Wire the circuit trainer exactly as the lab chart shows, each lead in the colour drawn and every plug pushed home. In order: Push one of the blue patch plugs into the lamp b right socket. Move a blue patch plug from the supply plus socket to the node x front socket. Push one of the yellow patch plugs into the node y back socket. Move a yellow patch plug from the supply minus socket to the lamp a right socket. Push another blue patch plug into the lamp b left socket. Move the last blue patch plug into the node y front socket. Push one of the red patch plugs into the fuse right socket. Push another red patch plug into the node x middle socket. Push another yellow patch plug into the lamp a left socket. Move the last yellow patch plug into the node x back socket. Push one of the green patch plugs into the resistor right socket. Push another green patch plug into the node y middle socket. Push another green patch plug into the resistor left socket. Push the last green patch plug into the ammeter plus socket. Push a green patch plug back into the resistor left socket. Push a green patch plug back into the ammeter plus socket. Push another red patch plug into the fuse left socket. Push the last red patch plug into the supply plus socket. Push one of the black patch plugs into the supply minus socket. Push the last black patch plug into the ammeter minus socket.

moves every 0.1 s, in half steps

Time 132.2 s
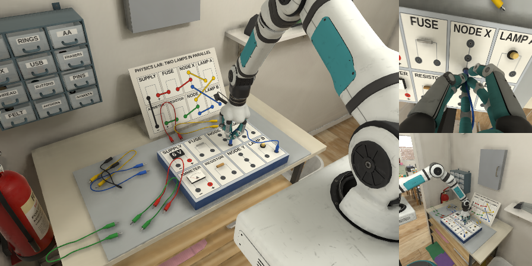C539 R533680468495600501597505478001t500493646i523492646m506507647r495508647l488496648e554537406

R501474498t500505497m491492495
R501472498t500503499m490492494
R503484497t500502499m488492493
Rm494496496
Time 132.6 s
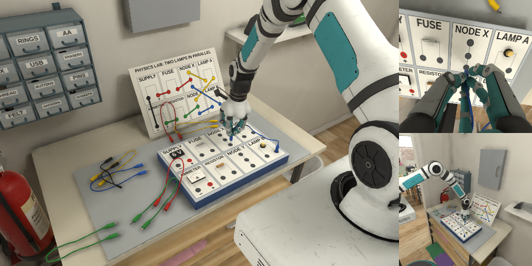C539 R533676468495600502597506478002t500491647i523492646m506506647r494507647l488496648e554534405

R502498499m496498497
Rm497499498
hold
hold
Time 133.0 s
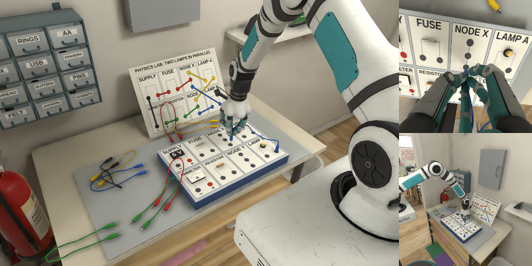C539 R533676468495600501597505478002t500492647i523492646m507507647r494507647l488496648e555534405

hold
R498500499
R496502499
R498506499
R499508498
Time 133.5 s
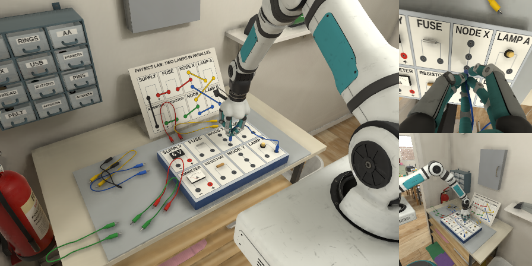C539 R533676468495600501597505478002t500492647i523492646m507507647r494507647l488496648e554535405

R499506496
hold
R501500498
hold
hold
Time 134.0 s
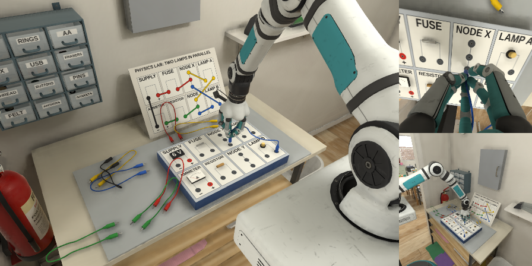C539 R532678468495600501597505478002t500492647i523492646m507507647r494507647l488496648e554536405

hold
R502500501
R505502503
R504504501
hold
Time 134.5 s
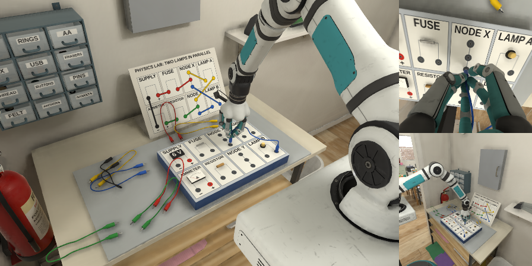C539 R533679468495600501597505478002t500492647i523492646m507507647r494507647l488496648e554536406

R501502498
R503502497
R503504497
hold
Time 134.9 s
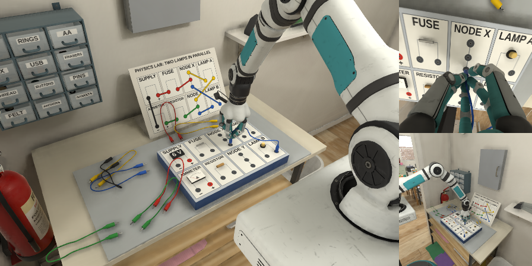C539 R533679468495600501597505478002t500492647i523492646m507507647r494507647l488496648e554537406

R501504498
R501504498
R501504498
R502506499
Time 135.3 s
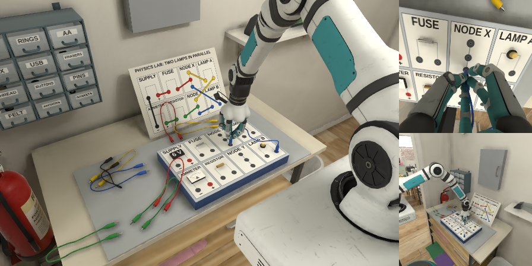C539 R533680468495600501597506478002t500492646i523492646m506507647r495507647l488496648e554537406

Rt500503498
R501506498t500505498m495497498
Rt500506497m493495496
Rt500507496m491493494
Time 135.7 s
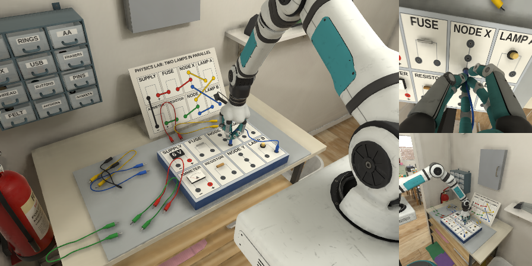C539 R533680468495600501597506478002t500492647i523492646m506507647r495508647l488496648e554538406

R501502498t500505497m489491492
Rt500506496m487491491
Rt500507495i492503500
Rt500508495m486491491
Rt500509495
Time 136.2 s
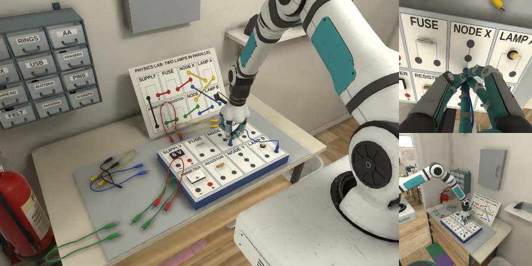C539 R533681468495600501597506478002t500492646i518494647m506507646r494507647l488496648e554538406

Rt500510495i492503500m493496496
Rt500511495i492503499
Rt500512495i492503499m491494495
Ri492503498m489491493
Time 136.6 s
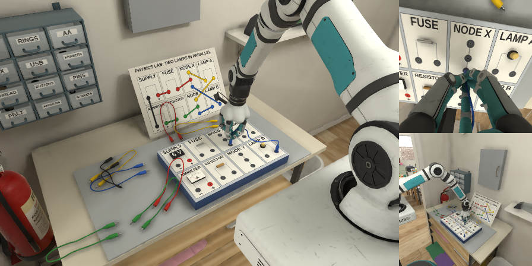C539 R533680468495600502597506478002t500493647i513496648m506508647r495508647l488497648e554538406

Rt500510494
Rt500509493m488490491
Rt500508492m488489490
hold
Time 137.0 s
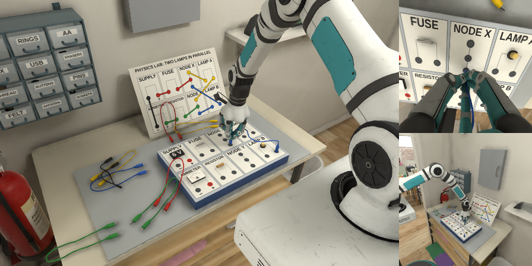C539 R533680468495600501597506478002t500493646i512496649m506508647r495508647l488497648e554538406

hold
Rt500502500m497498499
Rt500504499m495496498
R501506498t500506499m493495497
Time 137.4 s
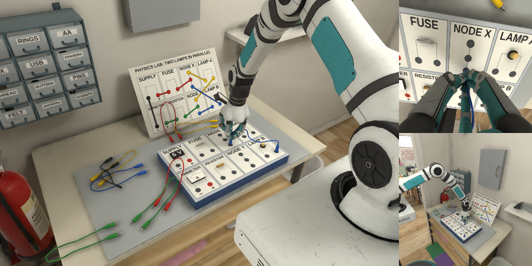C539 R533681468495600502597506478002t500492647i512496649m506507647r495508647l488496648e554538406

R501512498t500505498m491493495
R501516498m489491494
R501518498t500506496m488490492
R501520496t500507495m487489491r502495498
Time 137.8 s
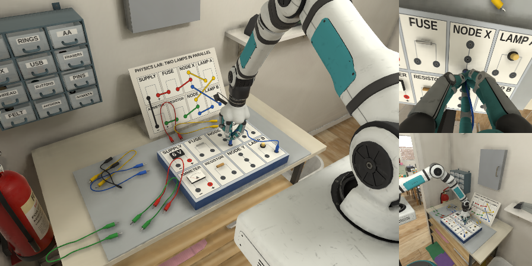C539 R533681468495600502597506478001t500492647i512495649m506507647r495508647l488496648e554539407

R501520496t500508494m487489490r503493496
R501522496t500509493m486490489r504490494
hold
R501520496
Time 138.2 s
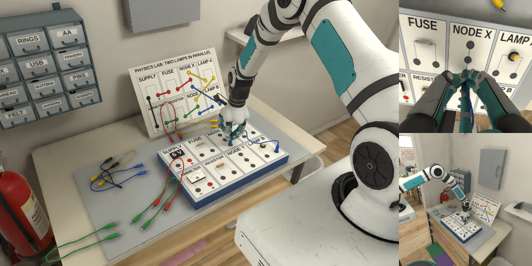C539 R533682468495600502597506478001t500491645i512495649m506506646r495507646l488496648e554540407

R500522494t500504500m497499499r501497498
R502522493t500507500m495498499r502495498
R504522493t500510499m493497499r504494497
R503516497t500512496m493495498r506492496
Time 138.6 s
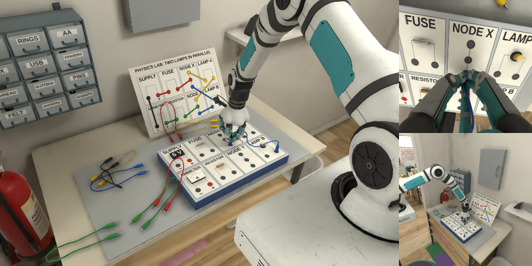C539 R533684468495600502597506478003t500492649i512496649m504509648r494509647l488496648e553540407

R504514499t500513493m493492496r507489494
R501518498t500514490m493488493r508488493
R501520496
R499520496t500502497m500496497r503495497
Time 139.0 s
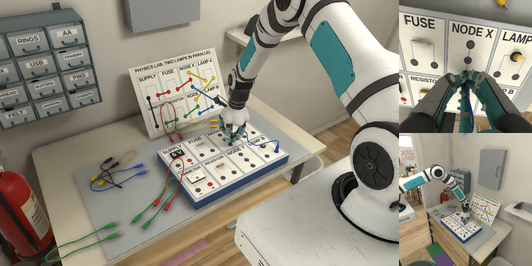C539 R533684468495600502597506478002t500492648i512497649m504508648r494508648l488496648e553541408

R499522496t500503494m502496497r505493494
Rt500504493m504495498r506492494
Rt500508492m502492496r508490492
Rt500511492m500491495r509489492
Rt500515493i492503495m498489495r508490494
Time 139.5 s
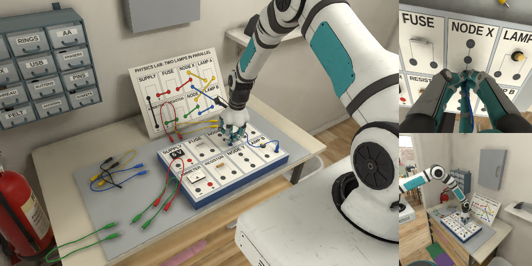C539 R533685468495600501597505478002t500490645i512496649m506507645r495507645l489495648e553541408

Rt500507496i508498501m505501500r499502499l492499501
Rt500491497m507505501r495506501
Rt500492497i508497500r495506501l492498500
Rt500491496i505498501m507505500r495506500l492497500
